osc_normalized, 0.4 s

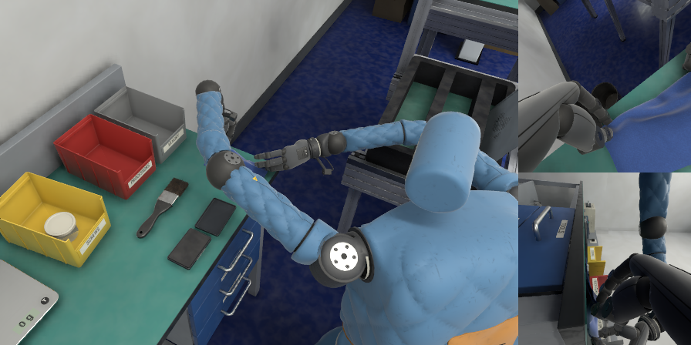R 577 265 28, 48 76 -45, -62 65 44, 18, tips 21 34 125, 24 47 117, 6 91 125, -17 91 121. L 696 376 27, -24 25 -94, -65 68 35, 0, tips 16 -42 122, 24 -55 125, 6 -54 124, -13 -50 121. Camera -278 590 978, 64 -23 -73, -30 -95 3

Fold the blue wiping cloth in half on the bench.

[0.000, 0.001, 0.000, 0.000, 0.000, 0.000, 0.29, -0.042, -0.167, 0.003, 0.024, 0.234, 0.071, 0.000, -0.104, 0.000, 0.014, -0.104, 0.001, 0.000, 0.001, 0.000, 0.000, 0.000, 0.000, 1.00, -0.001, 0.033, 0.016, 0.000, -0.036, 0.013, 0.000, -0.022, 0.008, 0.001, -0.021, 0.006]
